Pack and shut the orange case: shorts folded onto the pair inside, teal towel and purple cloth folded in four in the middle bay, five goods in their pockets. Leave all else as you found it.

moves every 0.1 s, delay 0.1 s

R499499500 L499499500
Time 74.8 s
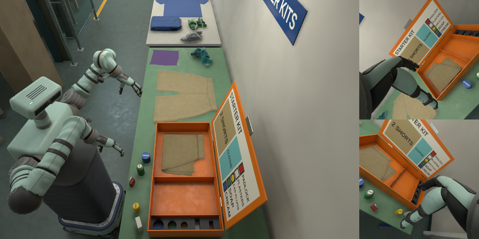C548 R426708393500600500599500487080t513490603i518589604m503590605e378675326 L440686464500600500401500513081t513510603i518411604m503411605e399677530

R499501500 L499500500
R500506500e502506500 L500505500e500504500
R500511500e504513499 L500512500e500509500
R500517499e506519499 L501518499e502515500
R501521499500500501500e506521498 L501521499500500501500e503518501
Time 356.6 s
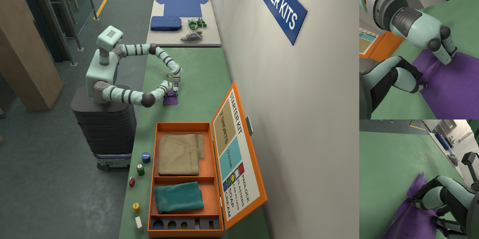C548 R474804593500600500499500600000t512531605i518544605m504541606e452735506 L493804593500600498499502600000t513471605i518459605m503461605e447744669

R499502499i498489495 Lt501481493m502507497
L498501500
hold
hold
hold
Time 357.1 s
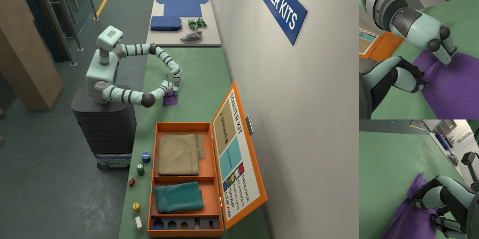C548 R474804593500600500499500600000t512532605i518544605m504542606e452735506 L493804593500600498499502600000t514471605i522461605m506461606e447744669

hold
L499502500
hold
hold
L499501500
hold
hold
hold
L499502500
hold
L499501500
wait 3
L499502500
hold
L499501500
hold
hold
R499498500 L499498500
R499495500 L499494500
R499491500 L499490500501500499500
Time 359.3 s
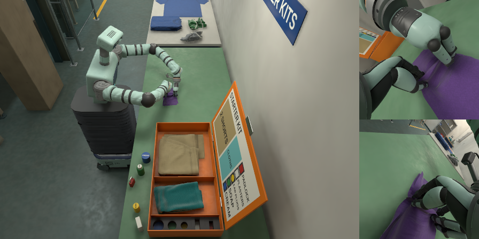C548 R474804593500600500499500600000t512532605i518544606m504542606e452735506 L493804593499600498499502600000t514471605i522461604m507460606e447744669

R498488500 L498488500
R498487500 L498487500
R498487500 L498487500
R499488500 L499487500
R499488500 L499488500501500500500
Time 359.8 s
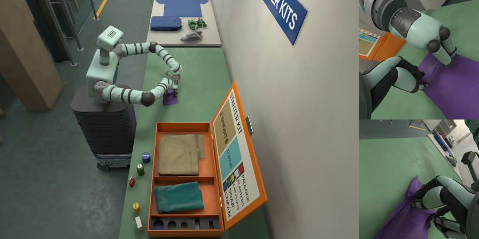C548 R474798593500600500499500600000t512532605i518544606m504542606e451732505 L493798593500600499499501600000t513471605i521461604m507460606e447741670

R499488500 L499488499
R499488500 L499488499
R499489500499500500500 L499490500
R499491500 L499491500
hold
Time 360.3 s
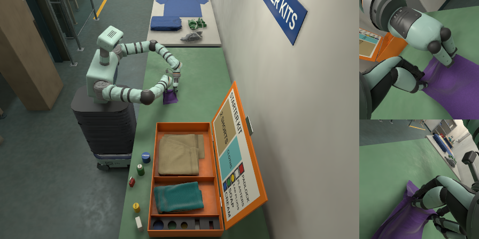C548 R475793593500600500499500600000t512532605i518544606m504542606e451728505 L493793593500600500499500600000t513471605i521461604m507460606e447737670

hold
L499499500501500500500
hold
hold
R498491499 L499491500
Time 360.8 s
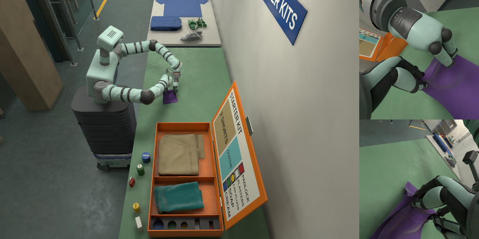C548 R475792593500600499499501600000t512532605i518544606m504542606e451728505 L493792593500600500499500600000t513471605i521461604m507460606e447736670

R499483499 L499483500
R499479499 L499479499
R499478499e498490499 L500477499e501488496
R500476498e498488499 L500475499e500487496
R500474498e497490499 L500475498e500489496
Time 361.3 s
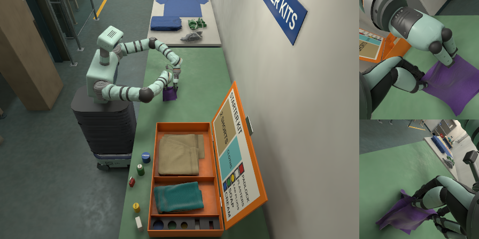C548 R475784593500600499499501600000t512532605i518544606m504542606e450723504 L494784593500600500499500600000t513471605i521461604m507460606e447732670

R500473498e497490499 L500473498e500490496
R500472498e497490499 L500472499e500490496
R500471499e497490500 L501472499e500487494
R500471499e497490500 L501471499
R500472498e497489501 L500471499
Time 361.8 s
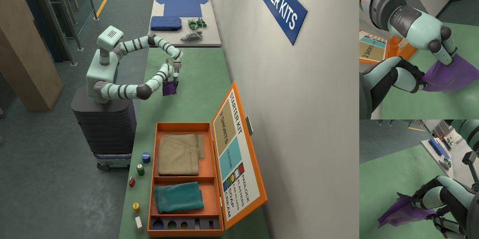C548 R476768592500600499499501600000t512532605i518544606m504542606e448716503 L494768592500600500499500600000t513471605i521461604m507460606e446724668

R500472498501500500500e497489501 L500471499499500500500
R500473499 L500472499e502497493
R500474499 L500474499e502500493
R500475499 L500476499e502499492
R500477498 L500477499e503500491
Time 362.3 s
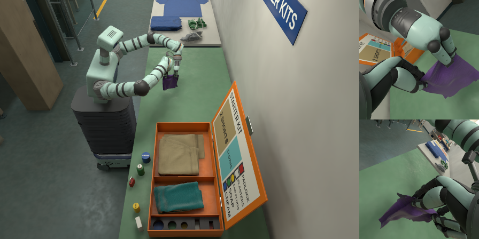C548 R476753591500600500499500600000t512532605i518544606m504542606e445709503 L495753591500600500499500600000t513471605i521461604m507460606e446719666

R500479498 L500479499
R499482499 L500483499
R499489500 L499489500
hold
R499499500
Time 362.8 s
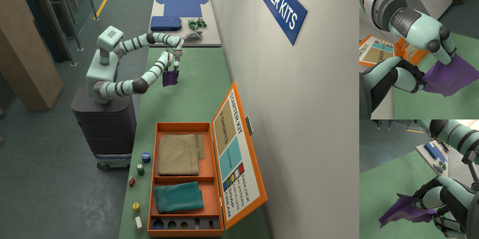C548 R477745590500600500499500600000t512532605i518544606m504542606e444705503 L495745591500600500499500600000t513471605i521461604m507460606e446717663

L499499500
hold
hold
hold
hold
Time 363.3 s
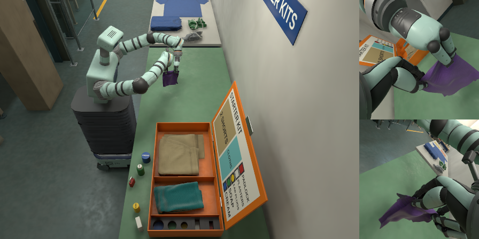C548 R477745590500600500499500600000t512532605i518544606m504542606e444705503 L496745591500600500499500600000t513471605i521461604m507460606e446716663

hold
B500497500
B500490500
B500483500
B500477499
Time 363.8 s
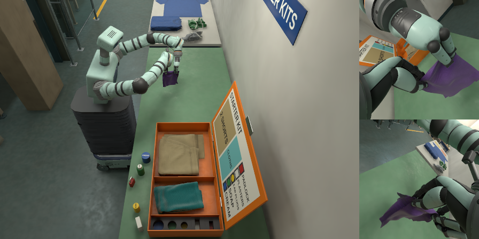C548 R477745589500600500499500600000t512532605i518544606m504542606e444705501 L496745589500600499499501600000t513471605i521461604m507460606e446716661

B500471499
B500464499
B500459499
B500454499
B499448499
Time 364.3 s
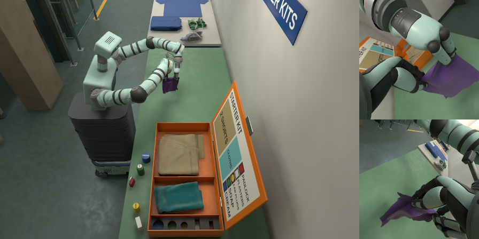C548 R478745568500600500500500600000t512532605i518544606m504542606e444705484 L496745569500600499499501600000t513471605i521461604m507460606e447716644

B499444498
B500440498
B500437498
B500434498
B500432498
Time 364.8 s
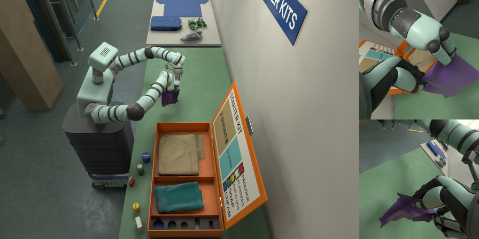C548 R478745534500600500500500600000t512532605i518544606m504542606e444705451 L497745535500600499500501600000t513471605i521461604m507460606e448716611

B499430499
B499429498
B500429498
B500430498
B499431498
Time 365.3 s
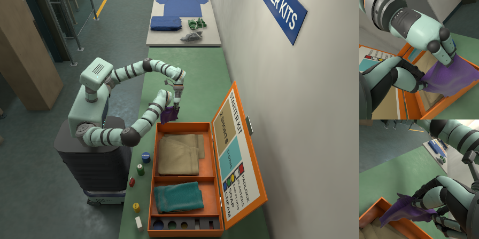C548 R478745498500600500501500600000t512532605i518544606m504542606e444705412 L497745498500600500501500600000t513471605i521461604m507460606e449716571

B499433498
B500435499
B500438499
B500441498
B500445498
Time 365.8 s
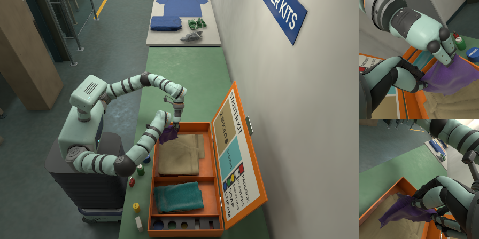C548 R479745456500600500502500600000t512532605i518544606m504542606e444705374 L497745457500600500501500600000t513471605i521461604m507460606e450716534

B500449499
B500455499
B500461499
B499466499
B499472499
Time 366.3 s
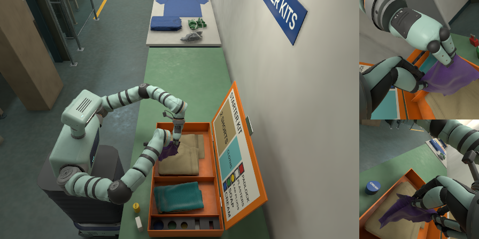C548 R479745430500600500502500600000t512532605i518544606m504542606e444705346 L497745430500600500502500600000t513471605i521461604m507460606e450716506

B500479500
B500486500
B500492500
hold
hold
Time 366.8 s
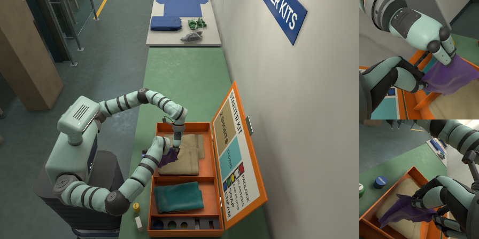C548 R479745421500600500502500600000t512532605i518544606m504542606e443705336 L497745421500600500502500600000t513471605i521461604m507460606e450717496

hold
hold
hold
hold
hold
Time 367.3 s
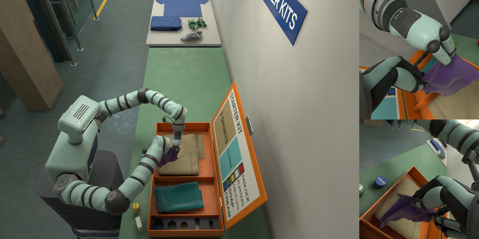C548 R479745422500600500502500600000t512532605i518544606m504542606e443705336 L497745422500600500502500600000t513471605i521461604m507460606e450716495

R499499502 L499499502 B500499500
R499498504 L498498504 B500497500
R498498504 L498498505 B500495500
R498499504 L499498505 B500494500
R499499506 L499499506 B500493501
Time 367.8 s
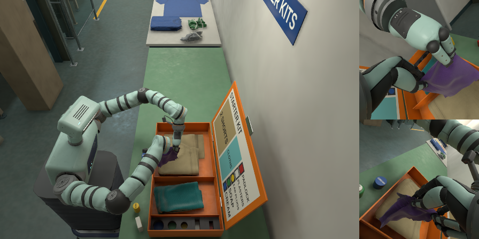C548 R479745422500600500502500600000t512532605i518544606m504542606e444705335 L497745422500600499502501600000t513471605i521461604m507460606e450717495

R499498508 L499499508 B500491501
R499498510 L499498510 B500490500
R498499511 L499498510 B500489500
R498499511 L499498511 B500488501
R499498512 L498498512 B500487501
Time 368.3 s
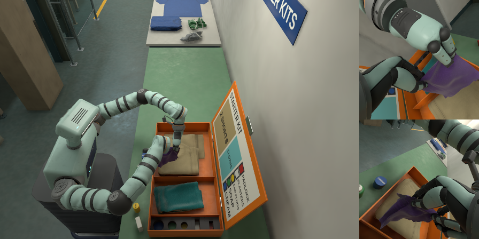C548 R479745422500600500502500600000t512532605i518544606m504542606e445705335 L497745422500600499502501600000t513471605i521461604m507460606e449717494

R499498513 L499499514 B500486501
R498499514 L499499514 B500485501
R499499514 L499498514 B500484501
R499498514 L499498514 B500484500
R498498514 L499499515 B500484500
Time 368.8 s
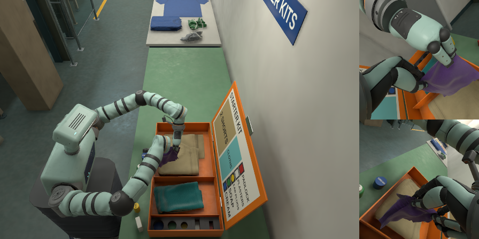C548 R479745422500600500502500600000t512532605i518544606m504542606e447705334 L497745422500600499501501600000t513471605i521461604m507460606e447718492

R498499515e502498517 L499499516500501500500 B500484501
R499499516500501500500e502499516 L499498515e497499506 B500484501
R499498515e503502515 L499498515e497499506 B500484501
R498498514e502502515 L499498514 B500485501
R498499513 L498499513 B500485501
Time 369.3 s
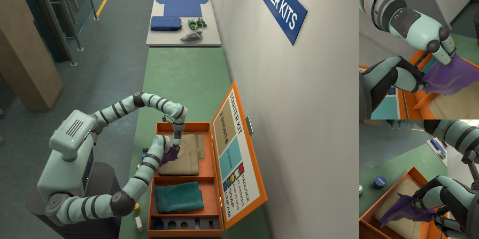C548 R479745422500600500502500600000t512532605i518544606m504542606e448704334 L497745422500600499502501600000t513471605i521461604m507460606e444718489

R499498513 L499498513 B500486500
R499498512 L499498512 B500487500
R499499511 L499499511 B500488501
R498499510 L499499511 B500488501
R498498509 L499498509 B500490501
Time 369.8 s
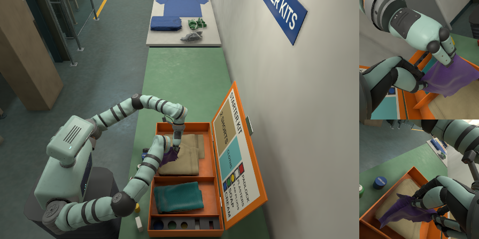C548 R479745422500600500502500600000t512532605i518544606m504542606e449705334 L497745422500600499502501600000t513471605i521461604m507460606e442719485

R499498507 L498498507 B500491500
R499499507 L499498507 B500492500
R498499505 L499498505 B500494500
R498499503 L499499503 B500496500
R499499502 L499499502 B500497500
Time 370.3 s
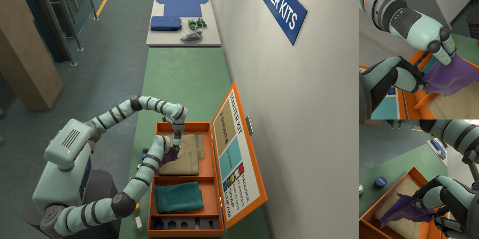C548 R479745422500600500502500600000t512532605i518544606m504542606e449705333 L497745422500600499501501600000t513471605i521461604m507460606e440719483

hold
hold
hold
hold
hold
hold
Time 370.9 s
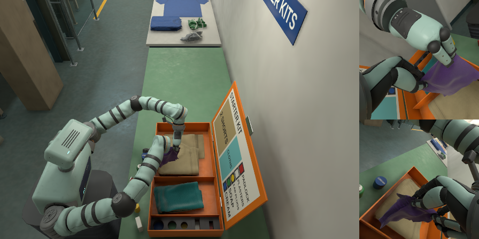C548 R479745422500600500502500600000t512532605i518544606m504542606e449705333 L497745422500600499501501600000t513471605i521461604m507460606e440719482

R499502498503500500500 L499502499503500500500
R499505498506500500500e506515490 L499505498505500500500
R500506497507499500500e508519489 L500506497506500500500
R500507497508499500500e508520489 L501506498507499500500
R500508498508500500500 L500507498507499499500
